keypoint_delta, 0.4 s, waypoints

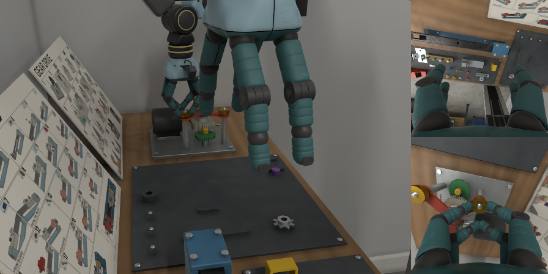R -63 328 958, 0 100 -1, -93 0 -36, 20, tips 18 -18 130, 19 18 131, -19 5 126, -19 -5 126. L 36 130 338, 0 100 0, -31 0 95, 112, tips 19 66 131, 19 -66 131, -19 -66 131, -19 66 131. Base. Camera 1286, -1 39 92, 100 2 0

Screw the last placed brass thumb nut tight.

R502500500488500492514500509t500529484i500456469m500470476r500530477 L500500500500500500500500500 B500500500
